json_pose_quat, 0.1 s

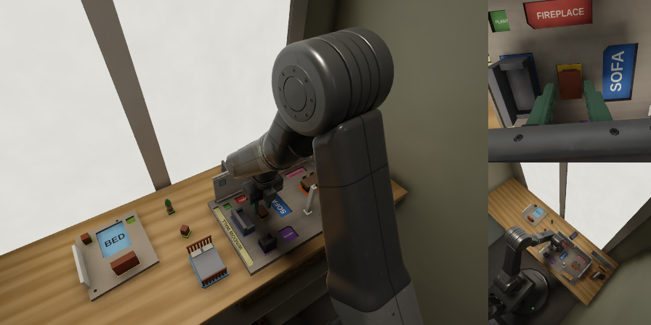R 505 -82 60, 0 0 -100, -5 -100 0, 35. Base. Camera 123 221 731, 60 -38 -70, -55 -84 -2
{"arm": {"position": [0.505, -0.082, 0.060], "rotation": [0.001, -1.000, 0.026, -0.001], "gripper": 0.035}, "base": [0.000, 0.000, 0.000]}

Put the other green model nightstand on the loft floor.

{"arm": {"position": [0.510, -0.065, 0.089], "rotation": [0.001, -0.998, 0.061, 0.000], "gripper": 0.046}}
